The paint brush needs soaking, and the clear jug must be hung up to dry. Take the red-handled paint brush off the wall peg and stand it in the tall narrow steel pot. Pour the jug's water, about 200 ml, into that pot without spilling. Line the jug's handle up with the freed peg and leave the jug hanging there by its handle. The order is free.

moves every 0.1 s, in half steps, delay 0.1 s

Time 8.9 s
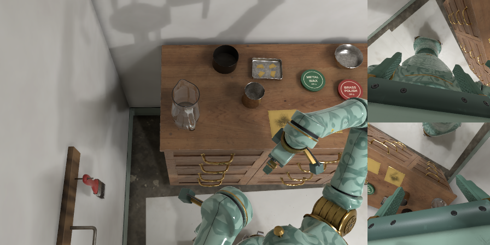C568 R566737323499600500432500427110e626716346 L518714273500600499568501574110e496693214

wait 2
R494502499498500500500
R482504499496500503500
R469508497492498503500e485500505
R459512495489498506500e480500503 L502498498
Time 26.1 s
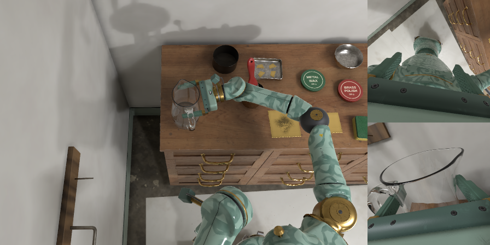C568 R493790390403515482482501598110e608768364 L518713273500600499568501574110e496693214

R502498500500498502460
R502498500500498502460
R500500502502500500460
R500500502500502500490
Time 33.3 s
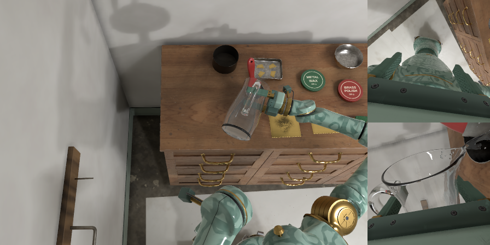C568 R554787396404507529507600499102e666769341 L518714273500600499568501574110e496693214

R502492498493500505500
R502492500493500505500
R502492500493500505500
R500492500491500506500
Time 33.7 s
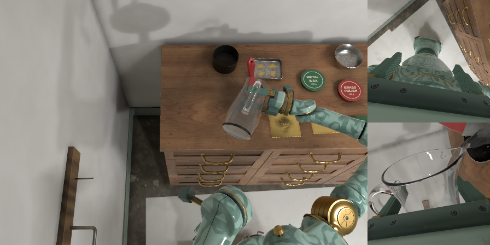C568 R554787396404506529506600497102e666768341 L518714273500600499568501574110e496693214

hold
R502492500492500503500
R502492500492500503500
R502492500493500505500
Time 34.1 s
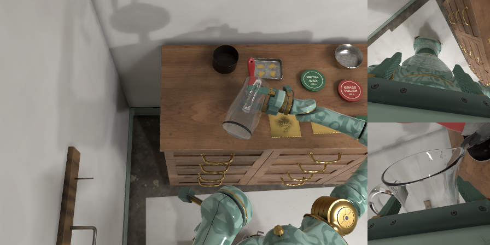C568 R554786397404506528504600493102e666768341 L518714273500600499568501574110e496693214

R502492500493500505500
R502492500492500503500
R502492500492500503500
R502494498492500503500
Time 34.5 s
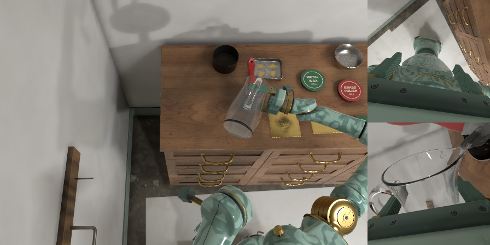C568 R555786397404505528503599490102e666768341 L518714273500600499568501574110e496693214

R502492500493500505500
hold
R502492500494500503500
R500494498492500503500
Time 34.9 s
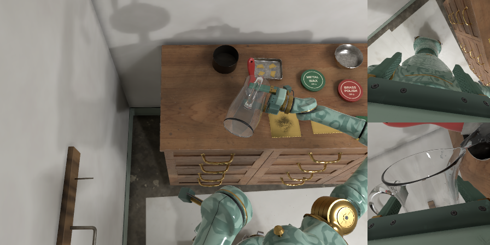C568 R555785398404504528501599488102e666768341 L518714273500600499568501574110e496693214

R500492500493500505500
R502492500493500505500
R502492500492500503500
R502494500492500503500
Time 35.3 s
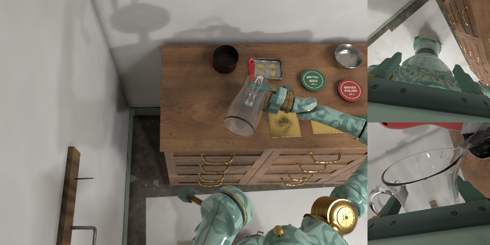C568 R555785398404504528499599484102e666768341 L518714273500600499568501574110e496693214

R502494500492500503500
R502494502493500505500
R502492502493500505500
R502492502490500504500
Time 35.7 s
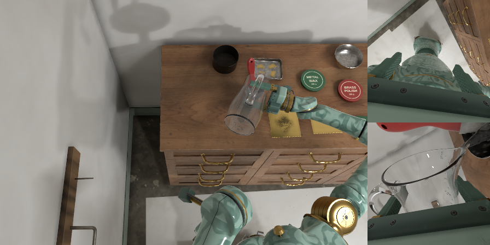C568 R555785399404503528497598481102e666768341 L518714273500600499568501574110e496693214

R502492502490500504500
R502492502493500505500
R502492502493500505500
R502494502492500503500
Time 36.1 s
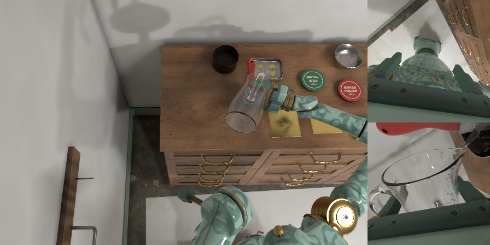C568 R556784399404502528496597476102e666767342 L518714273500600499568501574110e496693214

R502494500492500503500
hold
R502494498
hold
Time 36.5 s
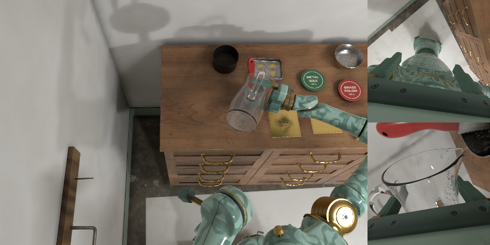C568 R556784400404502528495596474102e665767342 L518714273500600499568501574110e496693214

hold
R502494498496500503500
hold
hold
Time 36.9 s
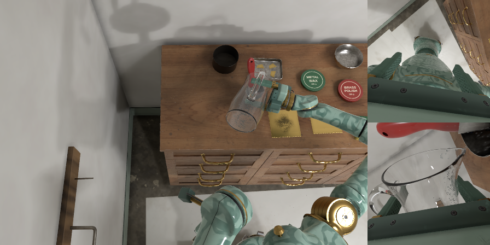C568 R556784400404502528495596473102e666767342 L518714273500600499568501574110e496693214

R500496498
hold
hold
hold
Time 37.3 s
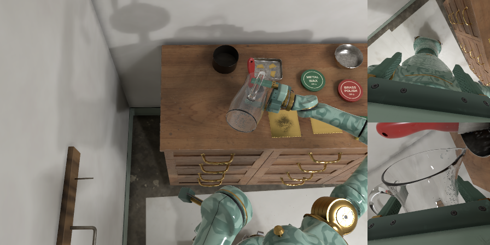C568 R556784400404502528495596473102e665767342 L518714273500600499568501574110e496693214

hold
hold
hold
hold
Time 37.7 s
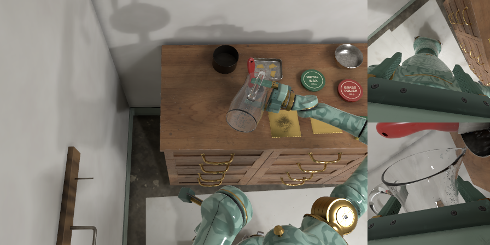C568 R556784400404502528495596473102e665767342 L518714273500600499568501574110e496693214

hold
hold
hold
hold
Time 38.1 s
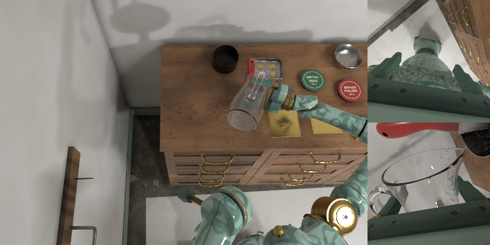C568 R556784400404502528495596473102e665767342 L518714273500600499568501574110e496693214

hold
hold
hold
hold
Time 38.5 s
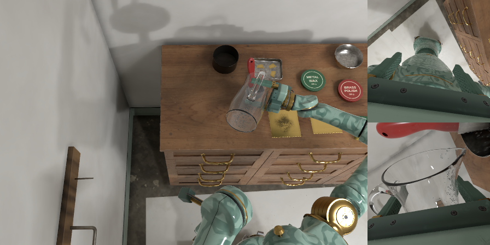C568 R556784400404502528495596473102e665767342 L518714273500600499568501574110e496693214

hold
hold
hold
hold
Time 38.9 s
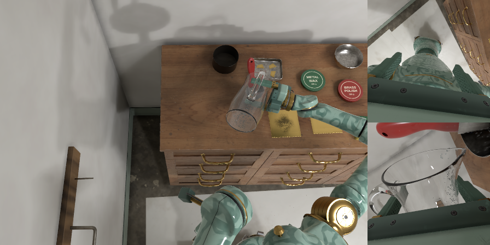C568 R556784400404502528495596473102e665767342 L518714273500600499568501574110e496693214

hold
hold
hold
hold
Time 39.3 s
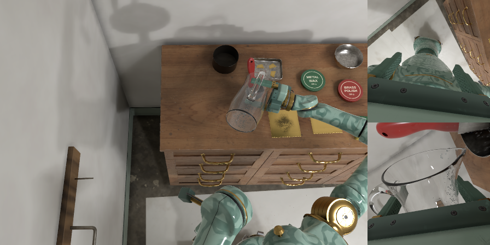C568 R556784400404502528495596473102e665767342 L518714273500600499568501574110e496693214

hold
hold
hold
hold
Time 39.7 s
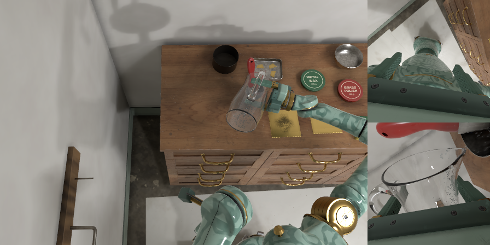C568 R556784400404502528495596473102e665767342 L518714273500600499568501574110e496693214

hold
R499494494504500499500
R498496490512500496500
R496496487519500491500
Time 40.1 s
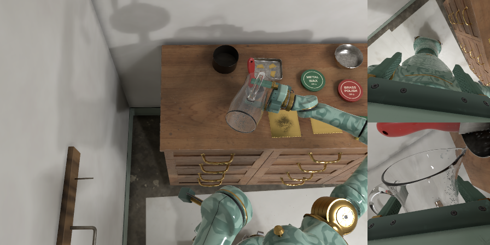C568 R556784399404503528496597477102e666767342 L518714273500600499568501574110e496693214

R493496485524500488500
R493496483528500487500
R493498481529498489500
R493498483529498489500
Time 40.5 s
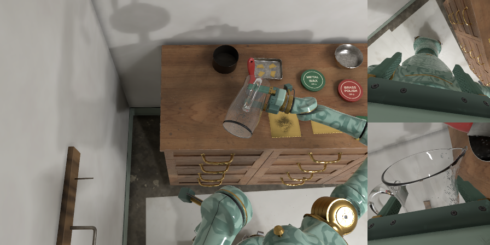C568 R554784397404507529507600498102e666767341 L518714273500600499568501574110e496693214

R493498483528500487500
R495496481528500487500
R493496481530500487500
R489496482530500487500
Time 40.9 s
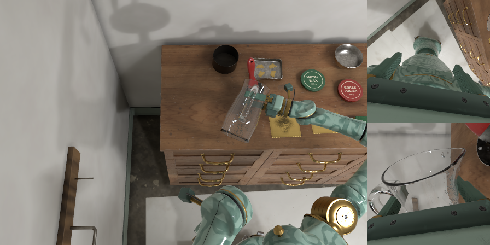C568 R553785393405510530518596523102e667768340 L518714273500600499568501574110e496693214

R476492480528500487500
R449486472528498487500
R422476466528498487500
R406472461524496488500
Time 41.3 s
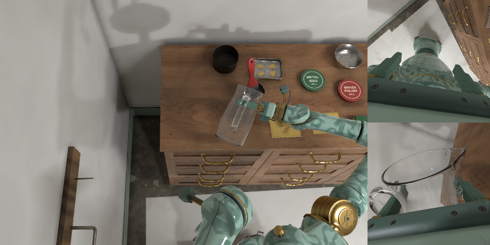C568 R545783389407513533528584546102e665767342 L518713273500600499568501574110e496693214

R404474457517494493500e426458557 Le500500498
R402478447512490496500e419466552
R404482443506488497500e412474545
R404478443502486500500
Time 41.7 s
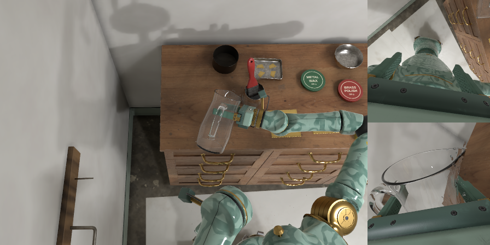C568 R524779379406514531531575559102e649759354 L518714273500600499568501574110e496693214

R403480441500484500500
R405484440500486500500
R405488440500488498500
R407490438500490498500
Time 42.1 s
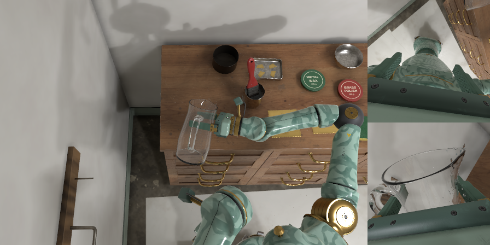C568 R503776367404515523526573564102e629754361 L518714273500600499568501574110e496693214

R407494438499492496500
R407498436499494496500e390468498
R407498436497496496500e387470488
R409500438497496494500e389476480
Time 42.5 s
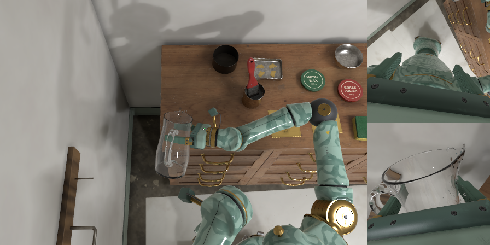C568 R482776354403517518525570567102e607749363 L518714273500600499568501574110e496693214

R409502436499496494500e390480471
R411504438499498494500e395482464
R411504438497498494500e400486458
R413502439497498494500e403490451
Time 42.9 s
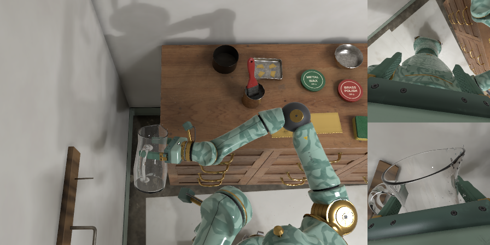C568 R463778341404522517528568568102e583744357 L518714273500600499568501574110e496693214

R420500444499498494500e415492449
R438500455e434496456
R459498470e458496468
R481496485496500499500e479502485
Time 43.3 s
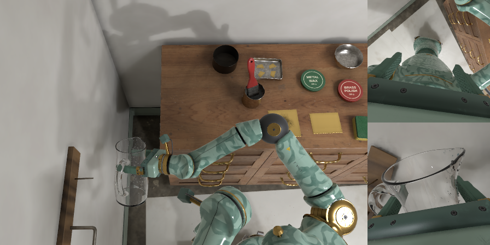C568 R447779330405525516529566569102e565742346 L518714273500600499568501574110e496693214

Re493504497
hold
hold
hold
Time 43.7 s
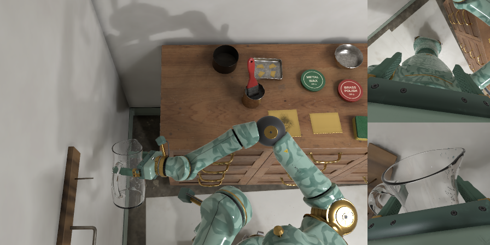C568 R445779329405526516530566569102e563742344 L518714273500600499568501574110e496693214

R502494500498500500500
hold
R504494497
hold
